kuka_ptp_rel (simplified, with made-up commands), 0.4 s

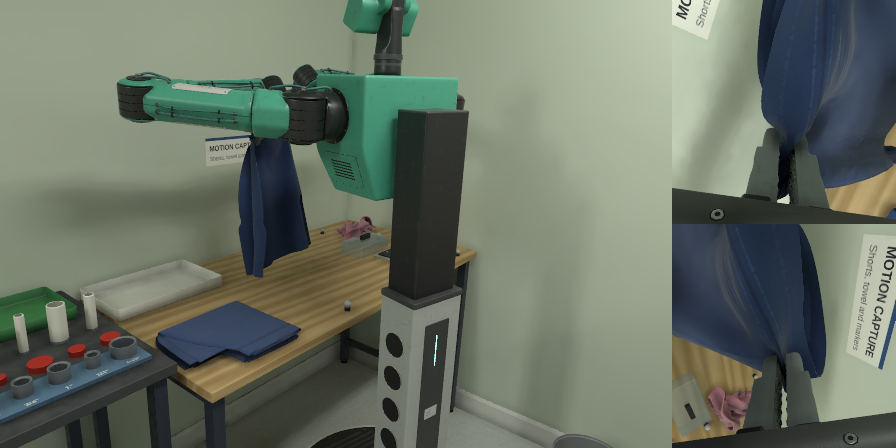R joints 97 13 -82 120 60 -105 -9, 511 36 537, 66 -1 -75, 71 33 62, 5. L joints 96 50 -85 144 57 -91 22, 480 163 508, 68 -7 -73, -70 -35 -62, 8. Torso joints 851. Base. Camera -973 930 702, 77 -58 -27, -60 -80 3

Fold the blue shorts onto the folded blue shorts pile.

R: PTP_REL {A1 0.04, A2 -0.05, A3 0.08, A4 -0.01, A5 0.08, A6 -0.06, A7 0.01}
R: GRIP(0.0)
L: PTP_REL {A1 0.08, A2 -0.09, A3 0.08, A4 0.11, A5 0.15, A6 -0.16, A7 0.14}
L: GRIP(5.4)
